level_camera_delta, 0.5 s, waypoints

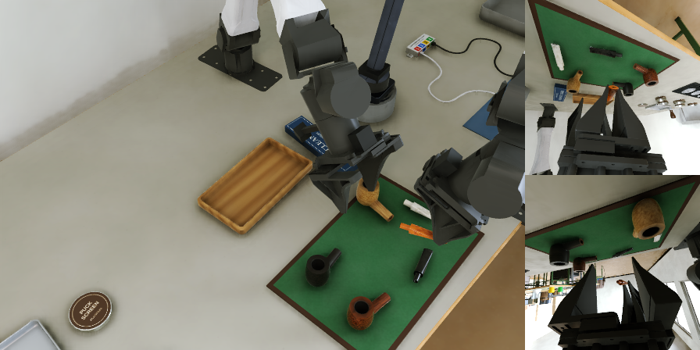R 119 691 555, 43 76 -49, 75 0 66, 62. L 231 664 456, -48 87 13, -47 -14 -87, 13. Camera 772, -3 75 66, 100 4 0

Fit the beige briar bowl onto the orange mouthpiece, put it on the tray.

R534503554503509501500 L490498485505519508495
